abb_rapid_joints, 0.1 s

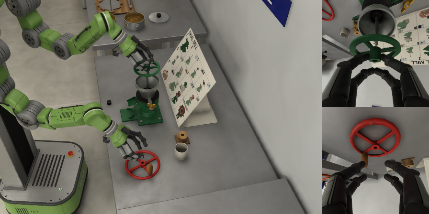R joints 14 -7 41 81 28 -84 -71, 639 -324 96, 70 -11 -71, 16 99 0, 43, tips 18 -30 146, 18 30 147, -18 29 146, -18 -29 147. L joints -26 11 65 61 24 -114 -40, 654 -14 312, 70 -8 -70, 12 99 0, 20, tips 19 17 147, 18 -19 147, -18 -7 143, -18 4 143. Torso joints 677. Base. Camera 761 -1245 1290, -3 70 -71, 100 5 1
T_ROB_R: MoveAbsJ [14.2,-7.3,41.4,81.3,27.8,-83.6,-70.8], vmax, fine, tool0;
T_ROB_R: g_MoveTo 43.1;
T_ROB_R: Set_thumb [18.4,-29.6,146.4];
T_ROB_R: Set_index [18.4,29.5,146.5];
T_ROB_R: Set_middle [-18.4,29.3,146.5];
T_ROB_R: Set_ring [-18.4,-29.4,146.7];
T_ROB_L: MoveAbsJ [-25.7,10.7,65.2,61.1,24.2,-114.0,-39.5], vmax, fine, tool0;
T_ROB_L: g_MoveTo 19.8;
T_ROB_L: Set_thumb [18.5,16.7,147.3];
T_ROB_L: Set_index [18.4,-19.1,146.9];
T_ROB_L: Set_middle [-18.4,-7.1,143.4];
T_ROB_L: Set_ring [-18.4,3.8,143.1];
Set_torso [677.1];
Set_base [0.0,0.0,0.0];

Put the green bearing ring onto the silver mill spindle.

T_ROB_R: g_MoveTo 43.4;
T_ROB_R: Set_thumb [18.4,-29.7,146.4];
T_ROB_R: Set_index [18.4,29.9,146.5];
T_ROB_R: Set_middle [-18.4,29.4,146.4];
T_ROB_R: Set_ring [-18.4,-29.5,146.7];
T_ROB_L: MoveAbsJ [-25.5,10.1,65.1,61.6,24.1,-113.6,-39.9], vmax, fine, tool0;
T_ROB_L: g_MoveTo 4.9;
T_ROB_L: Set_thumb [18.5,-1.6,139.5];
T_ROB_L: Set_index [18.4,6.0,136.5];
T_ROB_L: Set_middle [-18.4,6.1,136.6];
T_ROB_L: Set_ring [-18.4,-8.9,136.3];
Set_base [0.1,-0.2,0.0];
